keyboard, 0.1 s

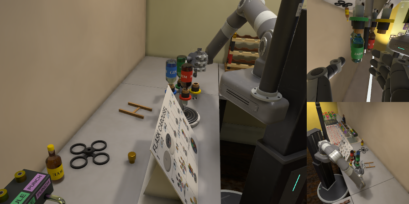R 194 392 1190, -51 -17 -84, 86 -3 -51, 74, tips 0 -50 176, 30 48 178, 0 47 178, -30 47 178. Base. Camera 660, 2 47 88, 100 -3 0

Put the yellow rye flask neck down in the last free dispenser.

> d3 r19 s7
